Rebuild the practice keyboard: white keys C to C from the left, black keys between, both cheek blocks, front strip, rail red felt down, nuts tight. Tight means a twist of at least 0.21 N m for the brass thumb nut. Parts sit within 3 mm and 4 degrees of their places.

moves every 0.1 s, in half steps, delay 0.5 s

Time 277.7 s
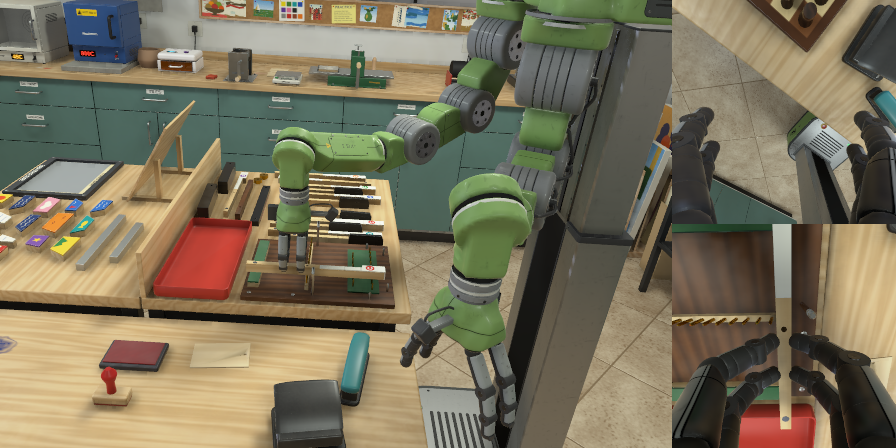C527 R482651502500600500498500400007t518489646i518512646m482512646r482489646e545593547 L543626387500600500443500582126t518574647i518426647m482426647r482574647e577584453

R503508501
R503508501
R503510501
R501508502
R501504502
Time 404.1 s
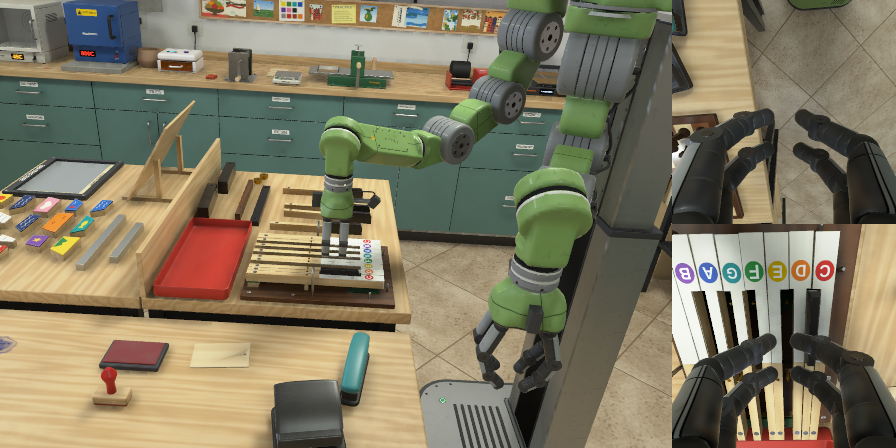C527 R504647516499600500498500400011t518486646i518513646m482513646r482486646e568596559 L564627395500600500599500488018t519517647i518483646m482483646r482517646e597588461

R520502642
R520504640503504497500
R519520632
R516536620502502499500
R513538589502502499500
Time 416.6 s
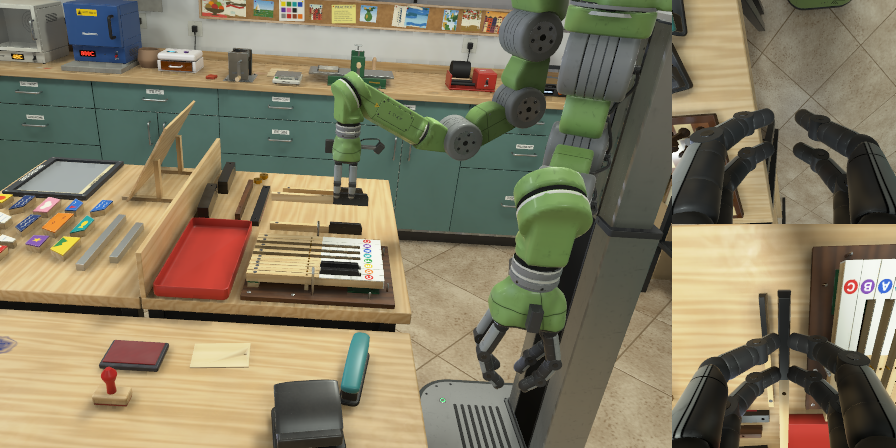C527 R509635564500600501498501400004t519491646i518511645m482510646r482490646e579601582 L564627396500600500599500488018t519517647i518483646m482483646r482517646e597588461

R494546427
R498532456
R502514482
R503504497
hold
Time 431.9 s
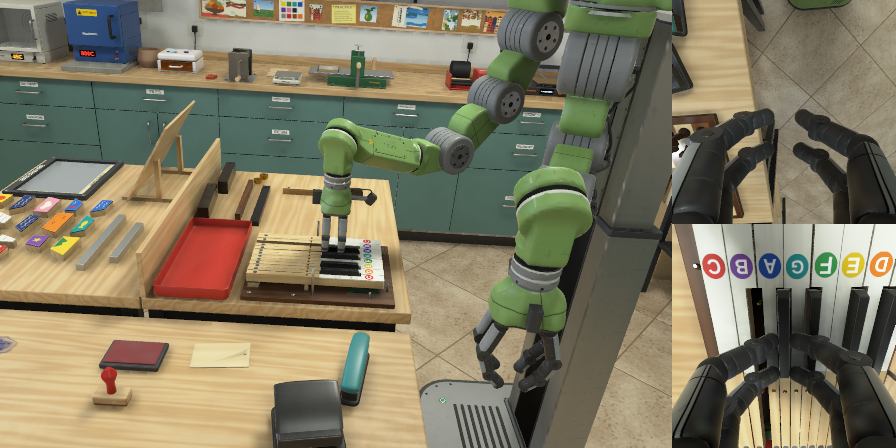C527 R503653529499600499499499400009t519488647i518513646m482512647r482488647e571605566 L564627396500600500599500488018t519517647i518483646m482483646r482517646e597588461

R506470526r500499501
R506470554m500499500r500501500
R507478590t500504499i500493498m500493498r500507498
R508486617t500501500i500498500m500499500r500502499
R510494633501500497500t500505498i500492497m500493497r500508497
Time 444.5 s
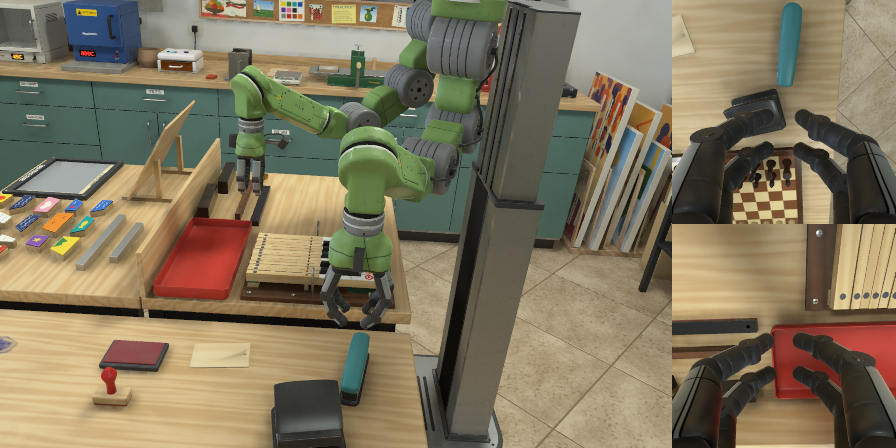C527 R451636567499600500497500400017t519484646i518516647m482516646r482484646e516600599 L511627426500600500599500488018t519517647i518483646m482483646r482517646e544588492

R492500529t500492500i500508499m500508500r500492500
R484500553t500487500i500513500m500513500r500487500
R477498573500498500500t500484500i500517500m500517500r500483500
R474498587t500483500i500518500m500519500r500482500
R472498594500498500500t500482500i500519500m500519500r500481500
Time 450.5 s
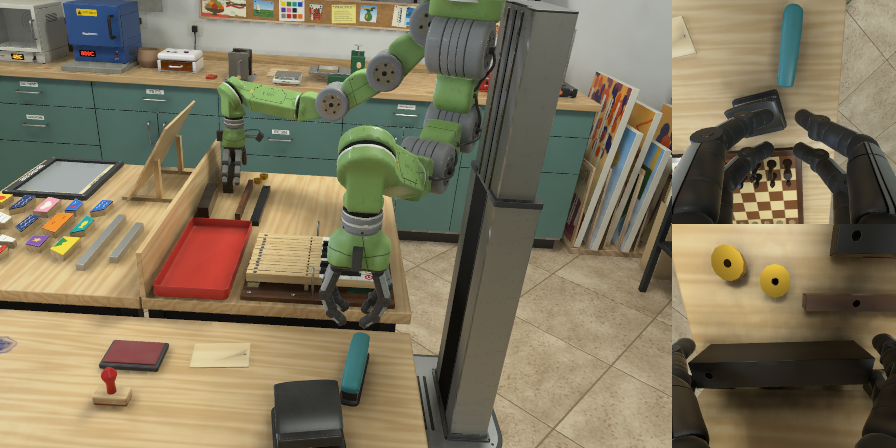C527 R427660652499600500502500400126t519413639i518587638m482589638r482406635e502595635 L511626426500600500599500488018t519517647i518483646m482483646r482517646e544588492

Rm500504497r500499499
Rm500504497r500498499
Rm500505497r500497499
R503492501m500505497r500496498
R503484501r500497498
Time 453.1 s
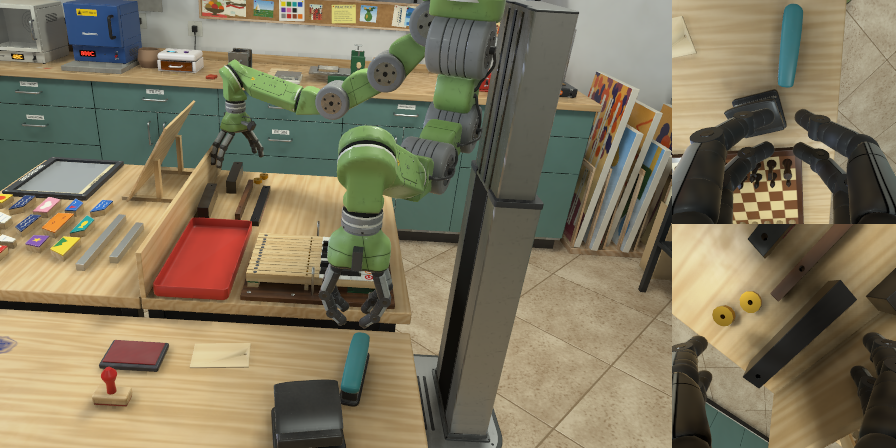C527 R428649655501600500424501435126t519422645i518579644m482571647r482420643e502594636 L511626426500600500599500488018t519517647i518483646m482483646r482517646e544588492

R496504506500508500500t500510501i500492499m500493499r500512500
Rt500511500i500492499m500492499r500511500
Rt500510500i500490499m500490499r500511500
Rt500510499i500489499m500489499r500512500
Rt500510500i500488500m500488500r500512500
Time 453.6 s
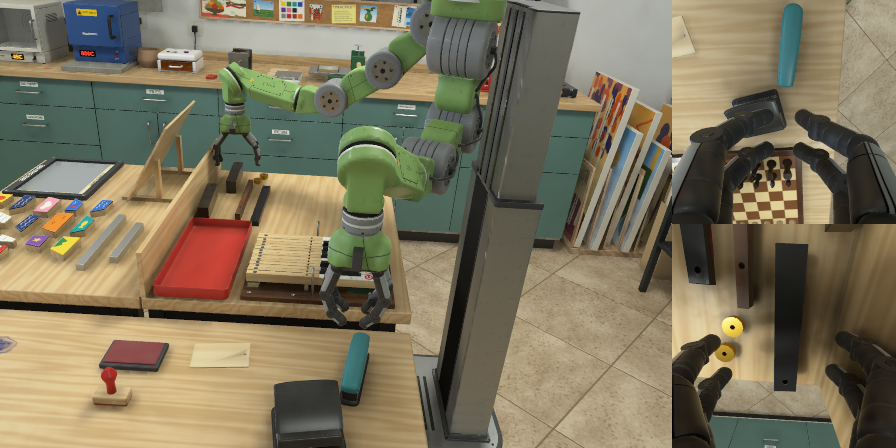C527 R426652657500600500400500494106t519434646i518555648m482550648r482439647e500593637 L511627426500600500599500488018t519517647i518483646m482483646r482517646e544588492

Rt500510500i500488500m500489500r500512500
Rt500510500i500488500m500495500r500512500
Rt500510500i500495500m500496500r500511500
Rt500512500i500495500r500505500
Rt500512500r500505500
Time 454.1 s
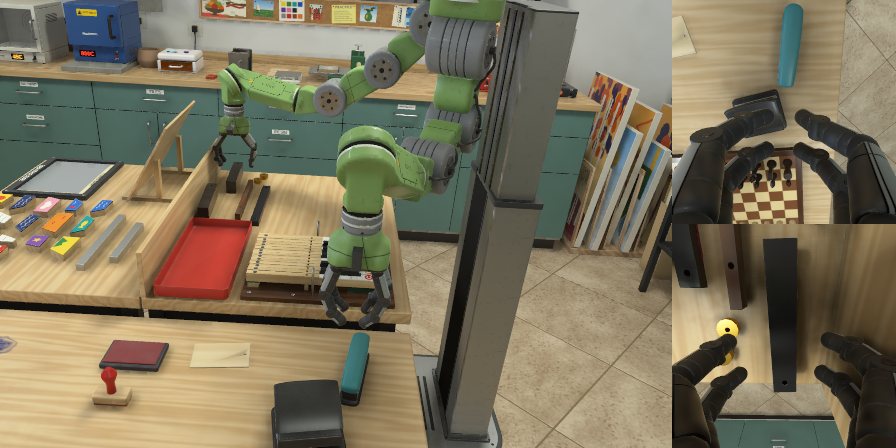C527 R425652658500600500400500498076t519450647i518541647m482537647r482455647e500593637 L511627426500600500599500488018t519517647i518483646m482483646r482517646e544588492

R503502501t500504499i500490498m500491498r500509498
R503510501t500501500i500499500m500499500r500501500
R504518500t500502500i500501500m500501500r500499500
R504522500r500498501
R503522501r500499500
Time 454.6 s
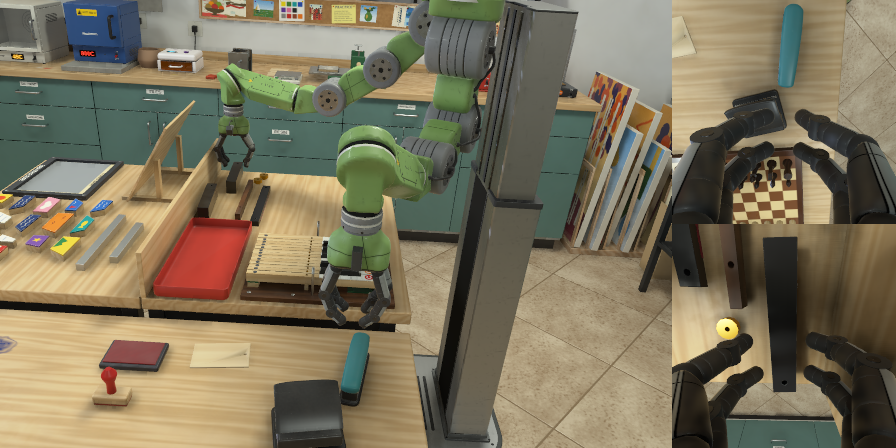C527 R425652658500600500400500497047t519465647i518528647m482527647r482471647e500593638 L511626427500600500599500488018t519517647i518483646m482483646r482517646e544588492

R502516499
R503510501t500503500i500496500m500496500r500504500
Rt500505500m500495500r500505500
R503500501i500496500
Rt500505500i500496500m500495500r500505500
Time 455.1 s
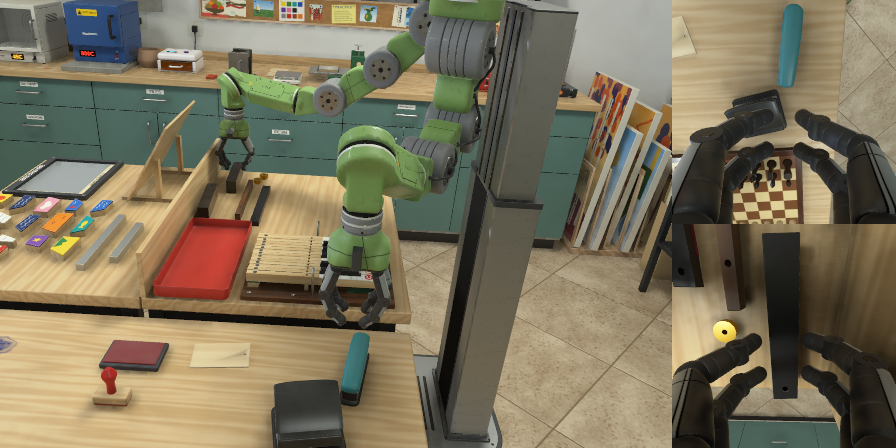C527 R426656658501600500400501497037t519473646i518525646m482525646r482474647e500593638 L511626427500600500599500488018t519517647i518483646m482483646r482517646e544588492

Rt500502500i500495500m500499500r500502500
Ri500497499m500497499r500504499
Rt500513495i500482493m500481493r500519493
Rt500523490i500468485m500467484r500533484
Rt500528486i500462479m500461478r500539478
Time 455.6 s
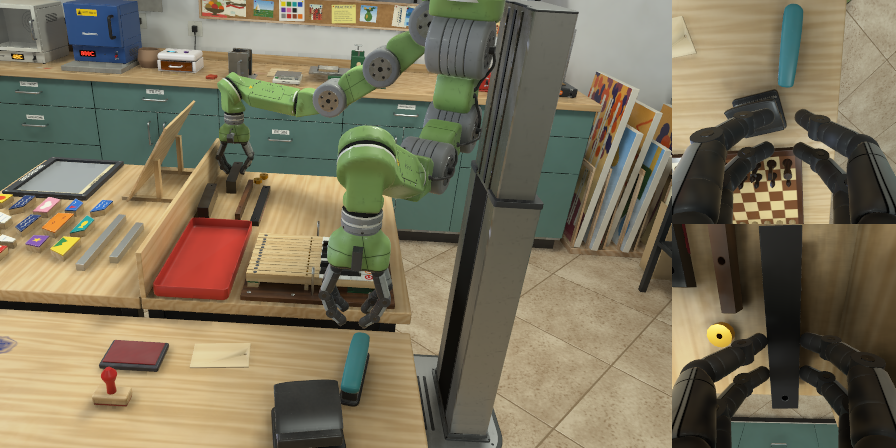C527 R426659658500600500400500497029t519478647i518523646m482522647r482478647e500593638 L511626426500600500599500488018t519517647i518483646m482483646r482517646e544588492

Rm500462479r500538479
Ri500463480
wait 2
R505482492501498502500
R513460478501494502500
R528432451500486500500
R541410424499478498500
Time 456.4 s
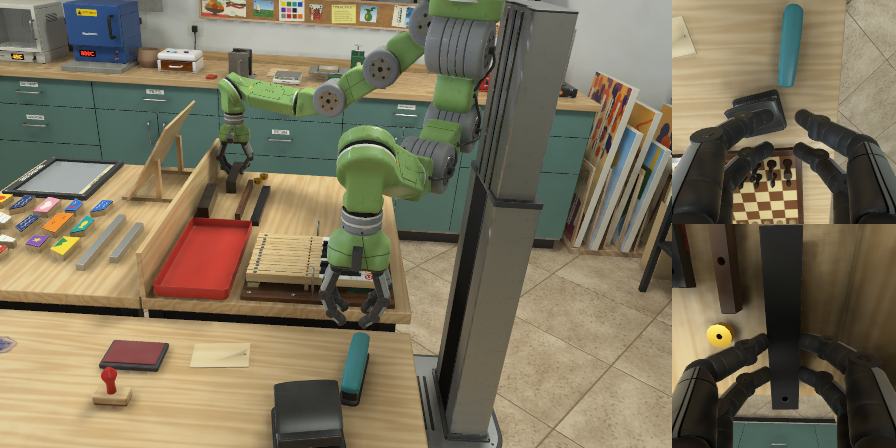C527 R426659658500600500400500497024t519481646i518520646m482520646r482480646e500593638 L511626427500600500599500488018t519517647i518483646m482483646r482517646e544588492

R555402397499472498500
R561412380499468498500
R561442376499468498500
R559470381499468496500
R560488383499468496500
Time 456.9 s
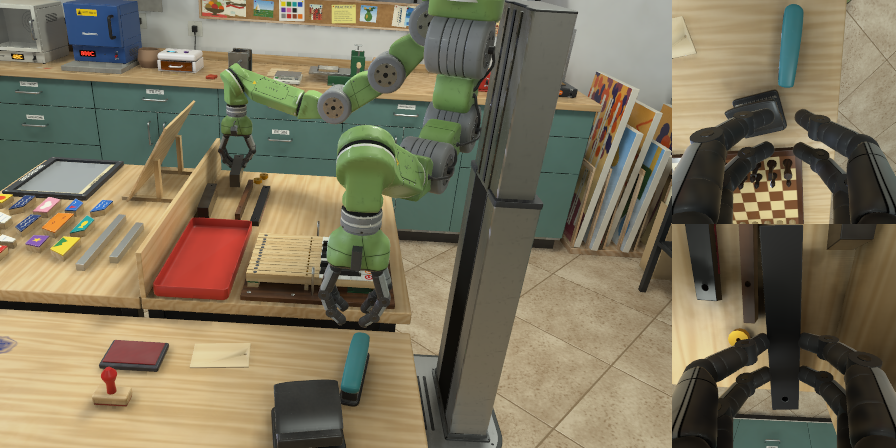C527 R429649650499600501401499490024t519481646i518520646m482520646r482481646e504597635 L511626427500600500599500488018t519517647i518483646m482483646r482517646e544588492

R563494379499466496500
R566500376499464496500
R565500374499464496500
R565500374499466498500
R566500372497466499500
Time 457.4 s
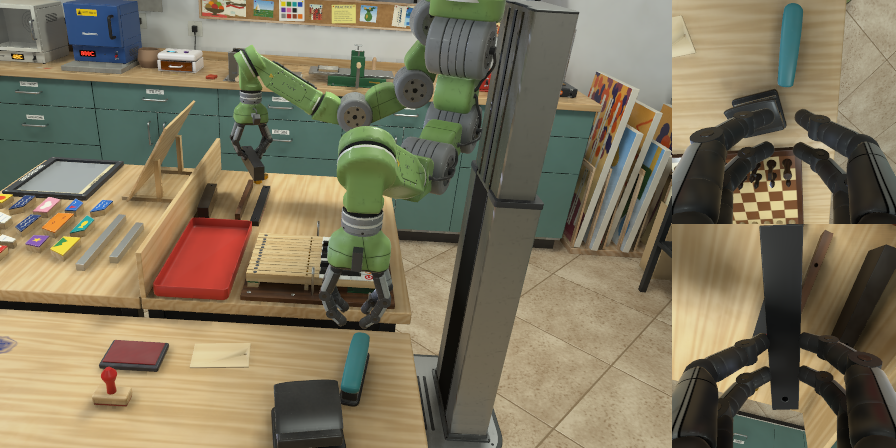C527 R445632619499600501407499462024t519481646i518520646m482520646r482481646e515599621 L511627426500600500599500488018t519517647i518483646m482483646r482517646e544588492

R565498374497464499500
R565498374499464498500
R566500376499466498500
R567500373497466499500
R565498374497464499500
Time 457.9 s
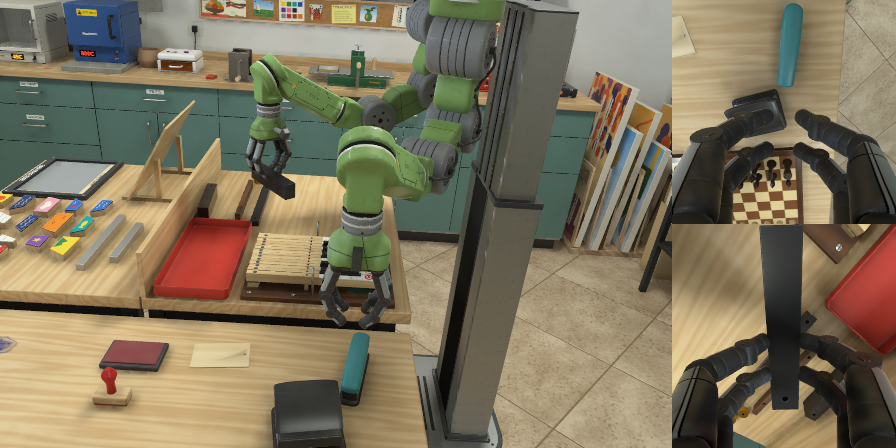C527 R461632586500600501423500436024t519481646i518520646m482520646r482481646e528598610 L511627426500600500599500488018t519517647i518483646m482483646r482517646e544588492

R565496374497464499500
R566498376497466499500
R566498376497466499500
R567496373497466499500
R566496376498466501500
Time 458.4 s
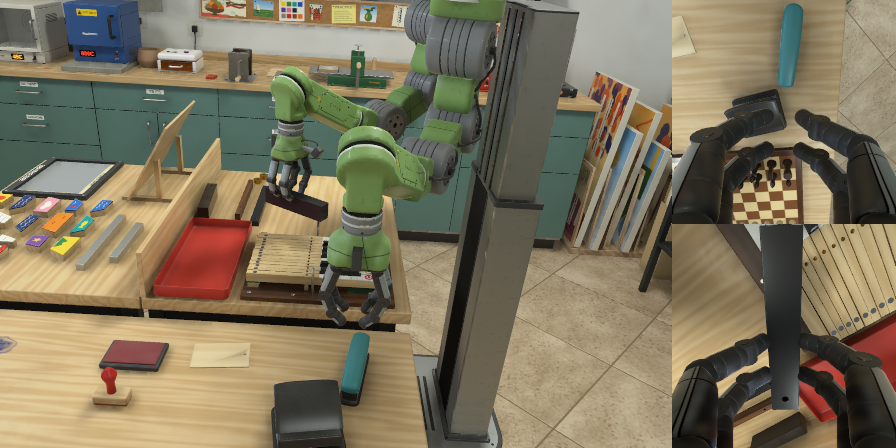C527 R477633552500600501448501415024t519481646i518520646m482520646r482481646e533598599 L511627426500600500599500488018t519517647i518483646m482483646r482517646e544588492

R564502381498466501500
R557508392497468499500
R546516418497476499500
R529522448496486500500
R515516477496492501500
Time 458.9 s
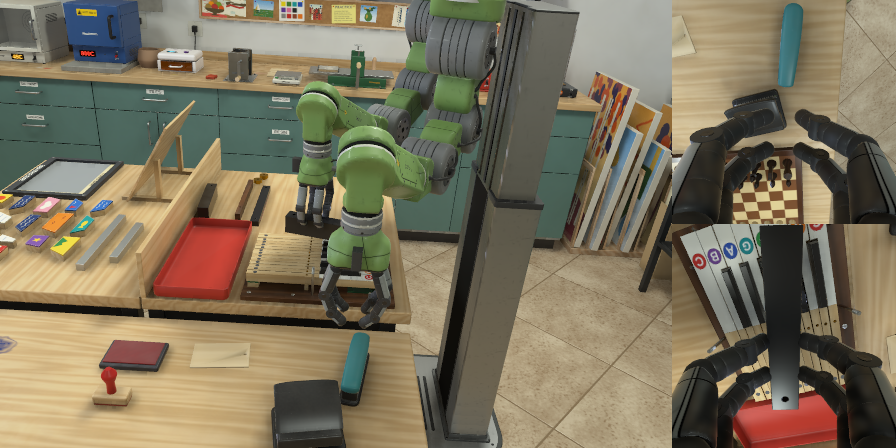C527 R494633518500600502477502403024t519481646i518520646m482520646r482481646e534595581 L511627426500600500599500488018t519517647i518483646m482483646r482517646e544588492

R506504493
R503498501
hold
hold
R501498502497500499500
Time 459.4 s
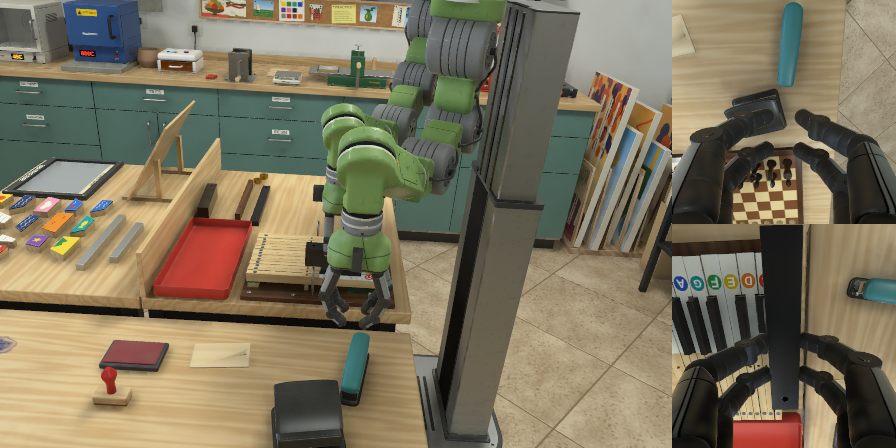C527 R505636497501600502497502400024t519481646i518520646m482520646r482481646e536591564 L511627426500600500599500488018t519517647i518483646m482483646r482517646e544588492

R500500504
R500504504
R501506502
R503508501
R503508503
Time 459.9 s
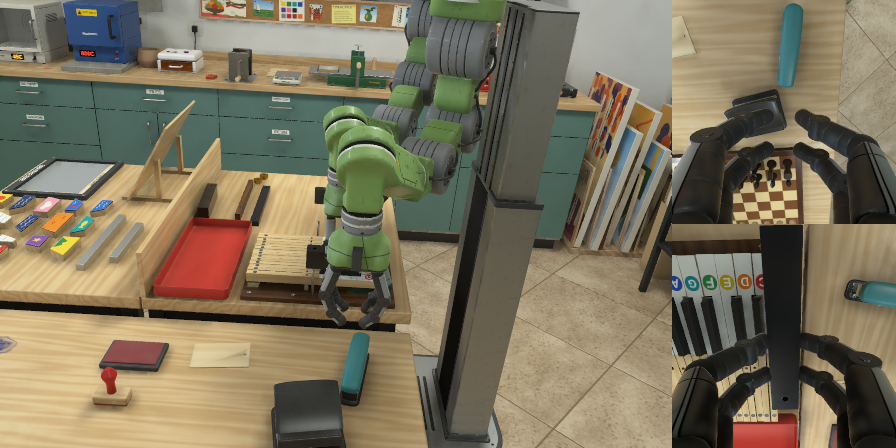C527 R505637496500600501499501400024t519481646i518520646m482520646r482481646e536591564 L511627426500600500599500488018t519517647i518483646m482483646r482517646e544588492

R503508503
R501508502
R501508502
R503508503
R503510503
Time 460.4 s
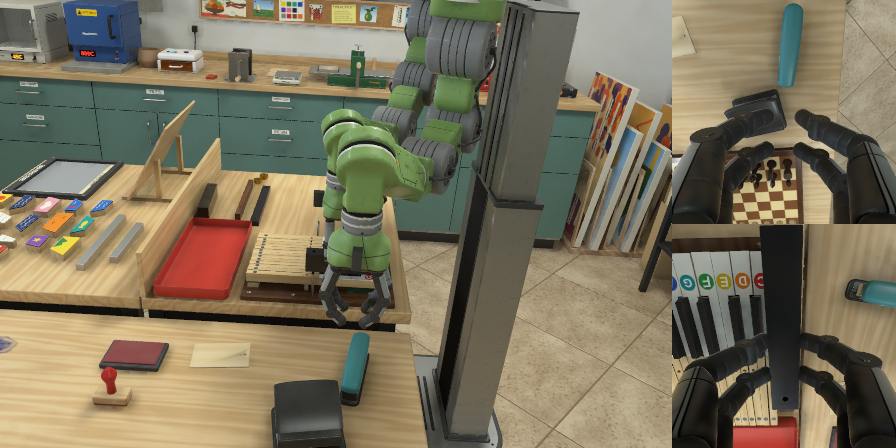C527 R505639496500600500499500400024t519481646i518520646m482520646r482481646e536592565 L511627426500600500599500488018t519517647i518483646m482483646r482517646e544588492

R503510503
R501508502
R501508502
R501508502
R503508503t500525488i500462479r500537480
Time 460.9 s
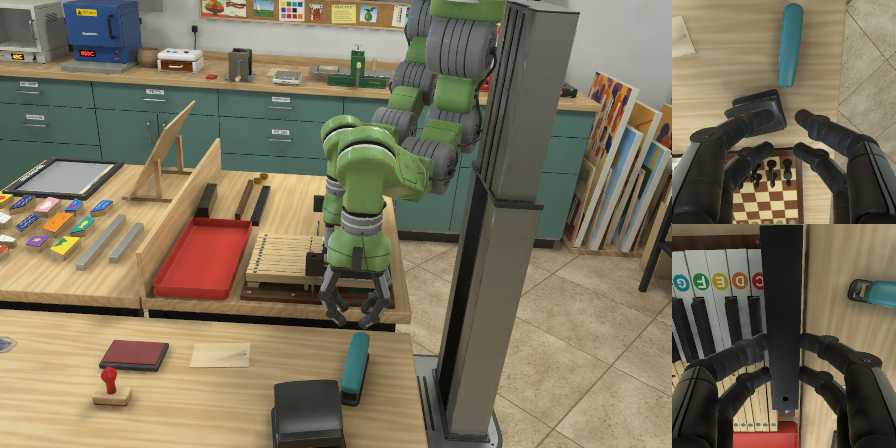C527 R505642496500600500499500400024t519481646i518520646m482520646r482481646e536593565 L511627426500600500599500488018t519517647i518483646m482483646r482517646e544588492

R503508503
R503508503
R503508501
R501508502
R501510502
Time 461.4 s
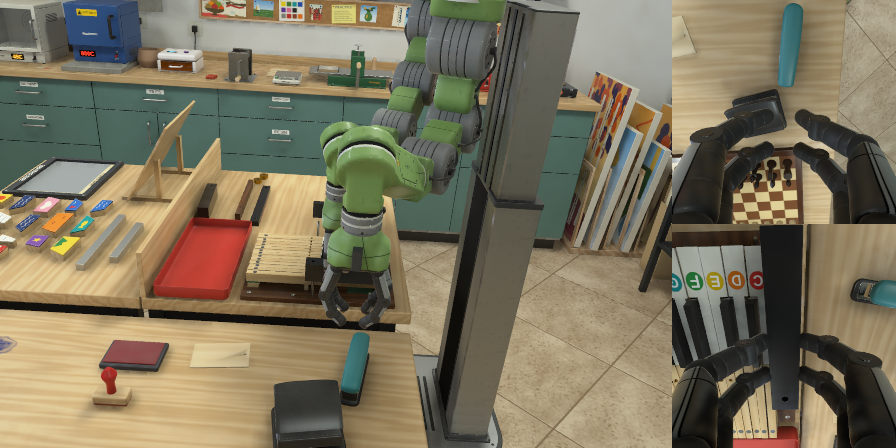C527 R505645496501600500499500400024t519481646i518520646m482520646r482481646e536594565 L511627426500600500599500488018t519517647i518483646m482483646r482517646e544588492

R501510504
R503508503
R503508501
R503508501
R501508504
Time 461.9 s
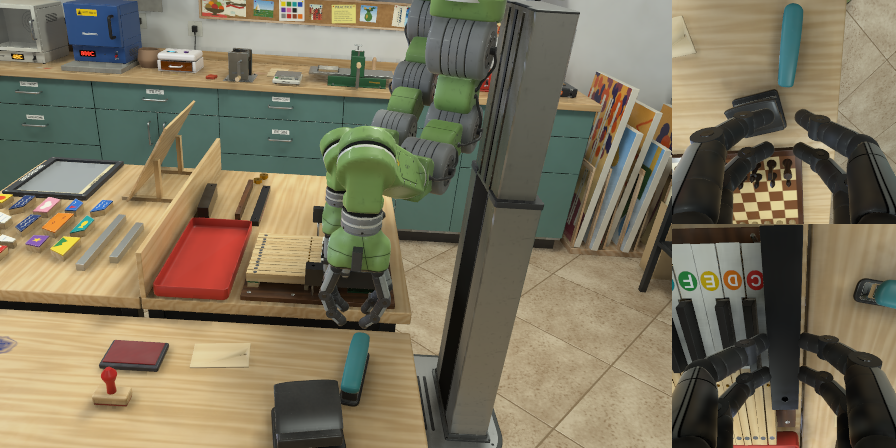C527 R505648496500600500499500400024t519481646i518520646m482520646r482480646e537595566 L511627426500600500599500488018t519517647i518483646m482483646r482517646e544588492

R501508504
R503508501
R503504501
hold
hold
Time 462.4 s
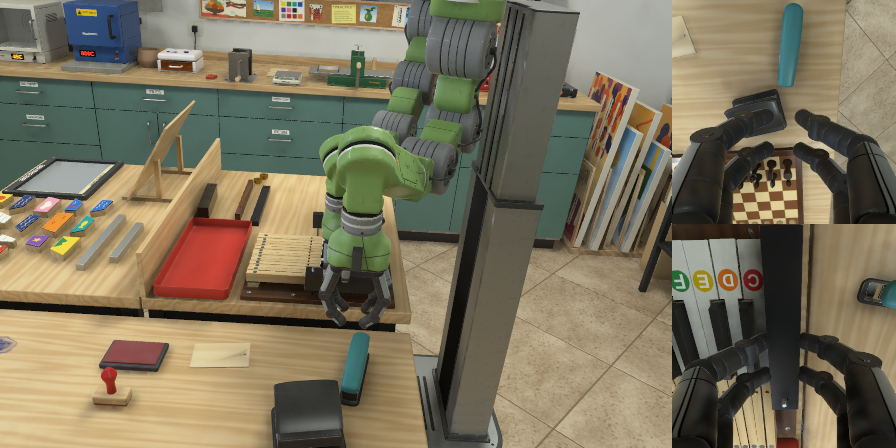C527 R505651496500600500499500400024t519481646i518520646m482520646r482480646e537595566 L511627426500600500599500488018t519517647i518483646m482483646r482517646e544588492

hold
hold
hold
hold
hold
R501498504t500516494i500476490m500476490r500524490
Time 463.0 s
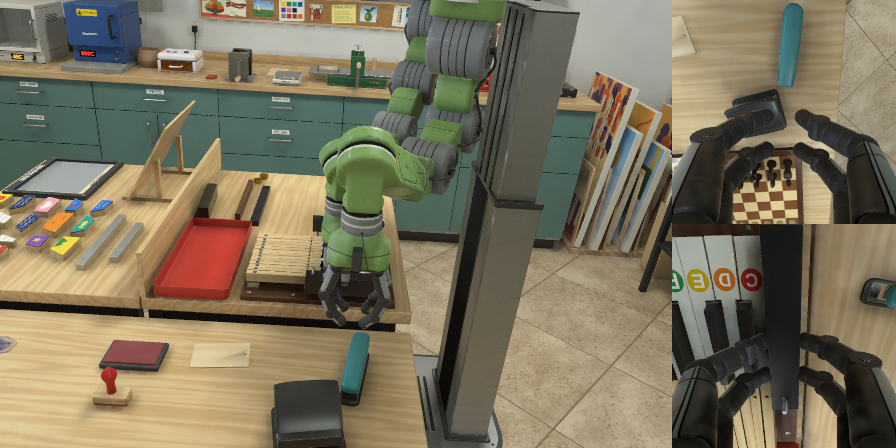C527 R505653496500600500499500400024t519481646i518520646m482520646r482480646e537596566 L511627426500600500599500488018t519517647i518483646m482483646r482517646e544588492

Rt500503499i500495499m500495499r500504499
Rt500499500i500501500m500501500r500499500
Rt500499500i500501500m500501500r500499500
Rt500499500i500501500m500501500r500499500
Rt500498500i500502500m500502500r500498500
Rt500497499i500503499m500503499r500497499
Rt500497500i500503500m500503500r500497500
Rm500503500r500497500
Rt500498501
R503496501i500501500
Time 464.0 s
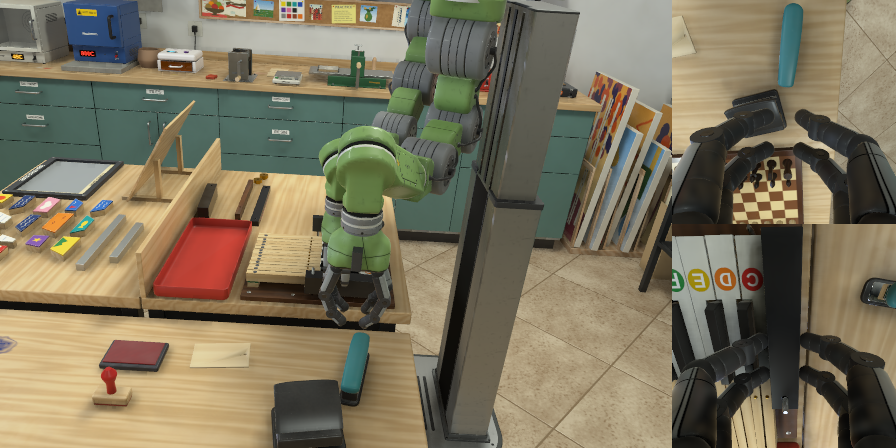C527 R505653496500600500499500400029t519478646i518523646m482522647r482478646e537596566 L511627426500600500599500488018t519517647i518483646m482483646r482517646e544588492

R501490502
R500482504t499500500
R496472512
R484460525t500495500i500505500m500505500r500495500
R465446548t500490500i500510500m500510500r500490500
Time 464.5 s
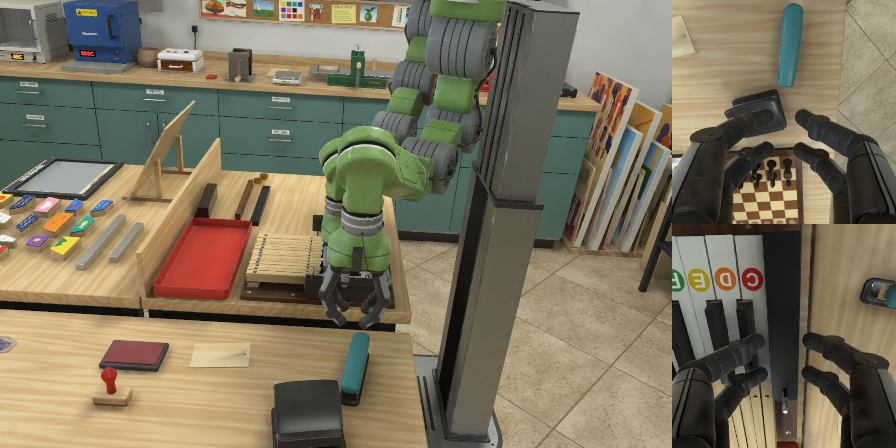C527 R505653496500600500499500400035t519475646i518525646m482526646r482475646e537596566 L511627426500600500599500488018t519517647i518483646m482483646r482517646e544588492

R446448572t500485500i500515500m500515500r500485500
R430468591502498499500t500483500i500518500m500518500r500482500
R421488601t500482500i500519500m500519500r500481500
R418498604t500482500i500519500m500519500r500481500
R418500604502498499500t500482500i500519500m500519500r500481500
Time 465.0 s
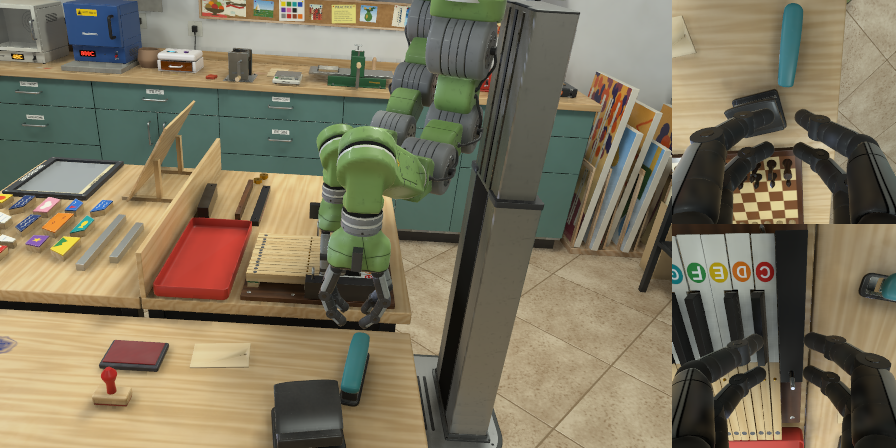C527 R503647498500600500499500400038t518473646i518527646m482527646r482473646e536596568 L511627426500600500599500488018t519517647i518483646m482483646r482517646e544588492

R418500604t500482500i500519500m500519500r500481500
R418500604t500483499i500519499m500519499r500481499
R418500604501498502500t500484496i500518495m500518495r500482495
R418500604t500484493i500517492m500517492r500483492
R418500604t500482489i500518489m500518489r500482489
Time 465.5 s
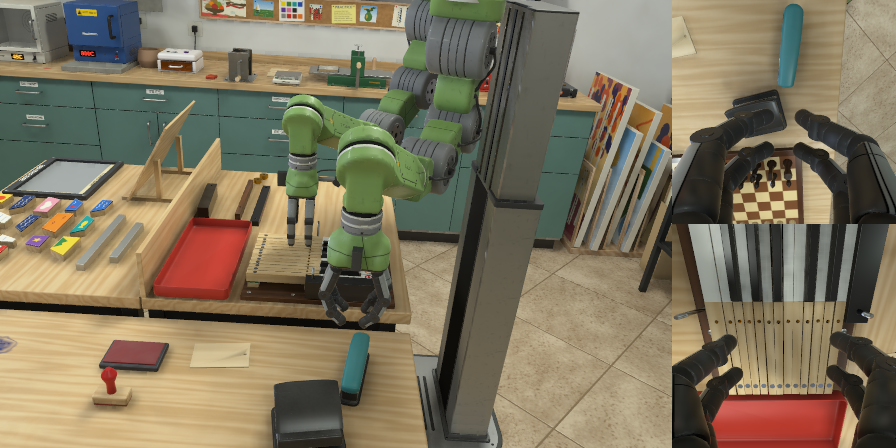C527 R483640524501600499500499400093t518445647i518554647m482554647r482446647e530599580 L511627426500600500599500488018t519517647i518483646m482483646r482517646e544588492

R418500604503498501500t500481487i500520488m500520488r500480488
R418498604t500485489i500514491m500514491
R420498604501498502500t500493493
R420498604
R420502604501498502500
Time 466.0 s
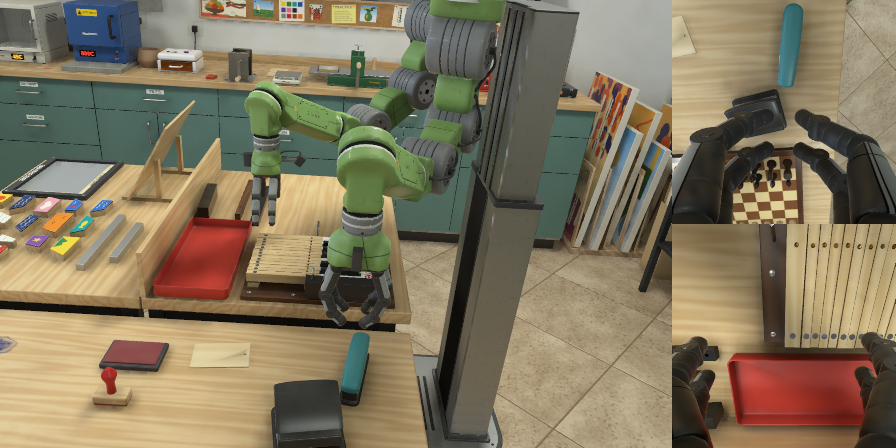C527 R461640551501600499502499400126t518419642i518582642m482582642r482418642e522599593 L511627426500600500599500488018t519517647i518483646m482483646r482517646e544588492

R417508603
R422524599
R429544594501498502500
R438554579
R457546555
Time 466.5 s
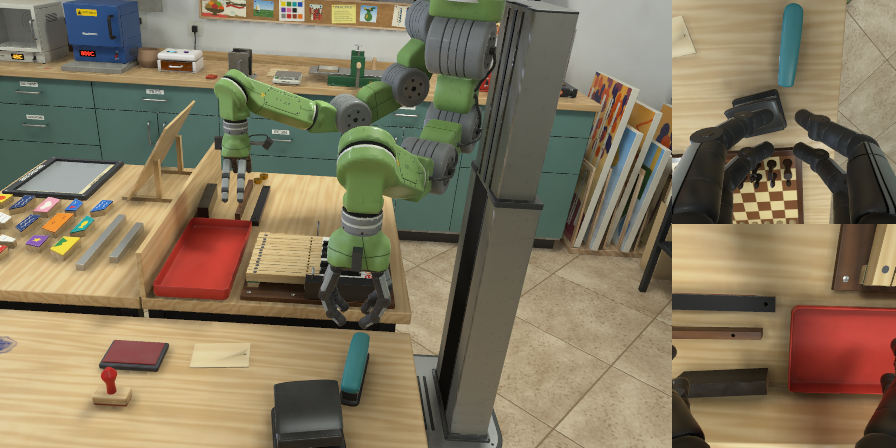C527 R439640579501600499503499400126t518402629i518598631m482598631r482401631e511596602 L511627426500600500599500488018t519517647i518483646m482483646r482517646e544588492

R477528530
R494512511
R501502504
hold
hold
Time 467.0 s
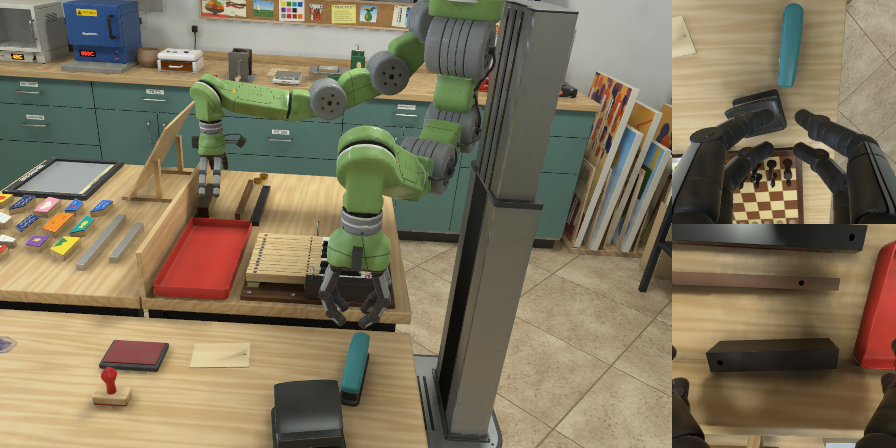C527 R420650602502600500505500400126t518402629i518599631m482599631r482401631e497588612 L511627426500600500599500488018t519517647i518483646m482483646r482517646e544588492

R500516500
R499532498499500503500
R501532497
R503524501
R503518501
